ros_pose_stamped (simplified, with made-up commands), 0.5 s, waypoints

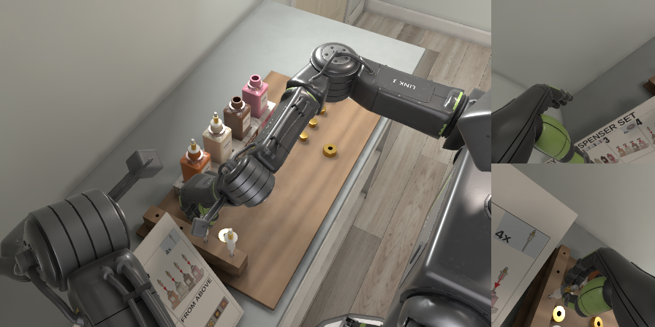R 475 94 155, 0 0 -100, 99 -12 0, 12, tips 15 34 125, 24 61 126, 6 60 126, -10 40 67, -21 39 60. L 467 355 411, 0 0 -100, -100 0 0, 96, tips 15 12 123, 21 -106 124, 4 -106 125, -13 -107 122, -28 -104 102. Base. Camera 158 455 920, 32 -54 -78, -86 -51 -1
right_pose: {position: {x: 0.4754, y: 0.0941, z: 0.1549}, orientation: {x: -0.748, y: -0.664, z: 0.000, w: 0.001}}
right_gripper: {position: 0.0119}
right_thumb: {thumb_x: 0.0152, thumb_y: 0.0336, thumb_z: 0.1245}
right_index: {index_x: 0.0236, index_y: 0.0607, index_z: 0.1257}
right_middle: {middle_x: 0.0062, middle_y: 0.0603, middle_z: 0.1257}
right_ring: {ring_x: -0.0101, ring_y: 0.0405, ring_z: 0.0667}
right_little: {little_x: -0.0213, little_y: 0.0387, little_z: 0.0600}
left_pose: {position: {x: 0.4667, y: 0.3554, z: 0.4111}, orientation: {x: 0.708, y: -0.707, z: 0.001, w: 0.001}}
left_gripper: {position: 0.0960}
left_thumb: {thumb_x: 0.0150, thumb_y: 0.0120, thumb_z: 0.1231}
left_index: {index_x: 0.0211, index_y: -0.1057, index_z: 0.1242}
left_middle: {middle_x: 0.0040, middle_y: -0.1062, middle_z: 0.1253}
left_ring: {ring_x: -0.0126, ring_y: -0.1069, ring_z: 0.1215}
left_little: {little_x: -0.0282, little_y: -0.1044, little_z: 0.1022}
base: {forward: 0.0000, left: 0.0000, turn_left: 0.000}

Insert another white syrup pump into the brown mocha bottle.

right_pose: {position: {x: 0.4756, y: 0.0945, z: 0.1717}, orientation: {x: -0.748, y: -0.663, z: 0.001, w: 0.001}}
right_gripper: {position: 0.0000}
right_thumb: {thumb_x: 0.0153, thumb_y: 0.0378, thumb_z: 0.1246}
right_index: {index_x: 0.0237, index_y: 0.0513, index_z: 0.1258}
right_middle: {middle_x: 0.0062, middle_y: 0.0537, middle_z: 0.1255}
right_ring: {ring_x: -0.0101, ring_y: 0.0407, ring_z: 0.0664}
right_little: {little_x: -0.0212, little_y: 0.0388, little_z: 0.0597}
left_pose: {position: {x: 0.4670, y: 0.3555, z: 0.4109}, orientation: {x: 0.708, y: -0.707, z: 0.001, w: 0.002}}
left_thumb: {thumb_x: 0.0150, thumb_y: 0.0119, thumb_z: 0.1231}
base: {forward: 0.0000, left: 0.0001, turn_left: 0.000}
